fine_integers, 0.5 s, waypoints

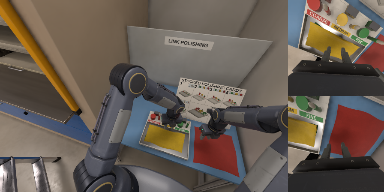R 446 -221 118, 0 0 -100, 38 -92 0, 33. L 443 -5 118, 0 0 -100, 39 -92 0, 34. Base. Camera 49 25 787, 65 22 -73, 32 -95 0
44573,-22059,11790,30794,6164,-27,3350,44341,-510,11757,30777,6185,-8,3389,0,0,0

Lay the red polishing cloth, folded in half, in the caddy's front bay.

44605,-27615,11536,31280,-2588,-53,3350,44284,-6196,11478,31265,-2625,-11,3389,-15,4,0
